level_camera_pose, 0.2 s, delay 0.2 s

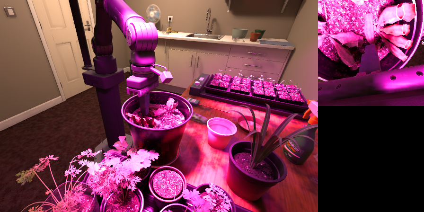R -44 283 433, 0 100 -9, -47 -8 -88, 0. Camera 476, 1 52 85, 100 -1 0
R489571358500600491453492412000

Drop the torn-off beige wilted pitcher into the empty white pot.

R496562356495599491449489414030
